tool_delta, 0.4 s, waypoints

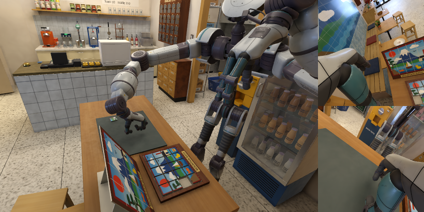R -109 621 821, 1 100 0, 87 -1 49, 29, tips 24 24 133, 24 92 135, 9 55 93. L 220 162 421, 0 100 0, 75 0 66, 119, tips 22 14 152, 30 -130 154, 6 -130 154. Base. Camera 666, 2 47 88, 100 -5 0

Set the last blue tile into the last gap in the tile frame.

R641456499500501496499t500500500i500500500m500499499 L500500499500500500500 B500500500
